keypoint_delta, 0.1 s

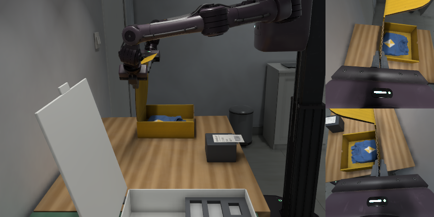R -93 293 1666, -14 71 -69, -99 -4 16, 3. L -126 293 1307, -1 71 70, 100 4 -3, 3. Base. Camera 554, -1 29 96, 100 3 0

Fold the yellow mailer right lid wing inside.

R516502495488500500480499507 L517503501488498504479498499 B500500500
